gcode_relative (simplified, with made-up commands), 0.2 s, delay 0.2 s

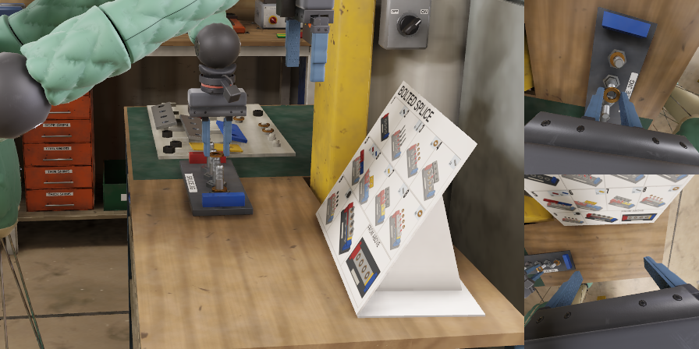R 604 -712 332, 0 0 -100, 0 -100 0, 110. L 555 -345 95, 1 0 -100, -99 12 0, 28. Camera 164 -1978 581, 27 91 -30, 96 -28 3

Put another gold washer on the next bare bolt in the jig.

T2 G91 G1 X0.3 Y0.2 Z-24.8 A0.0 B0.0 C0.0 S0.0
